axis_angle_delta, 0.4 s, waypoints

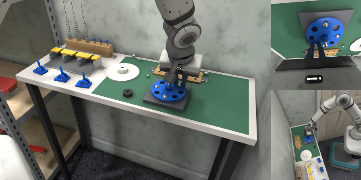R 642 120 803, 34 19 -92, -49 87 0, 14. Camera 189 -224 1192, 49 63 -60, 78 -63 -2

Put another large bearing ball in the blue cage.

position: 0.0 0.1 0.2; gripper: 2.9
